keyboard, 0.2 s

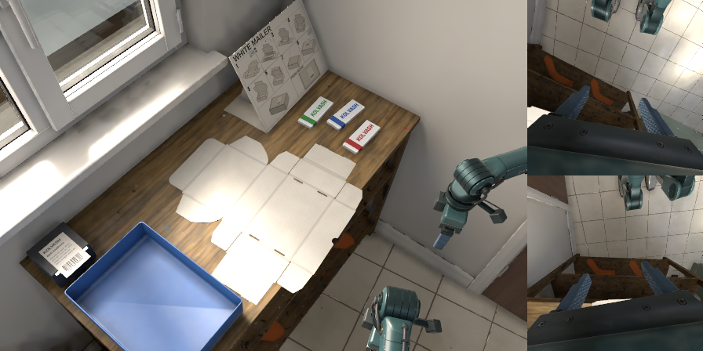R 432 1010 576, 0 100 -1, -39 -1 -92, 89. L 245 1052 322, 0 100 1, -39 1 -92, 88. Base. Camera 1185, 0 81 59, 100 0 0

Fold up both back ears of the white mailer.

R> a45 f10 s10 k1 q1 x40 L> a31 f3 s29 i1 q1 x40
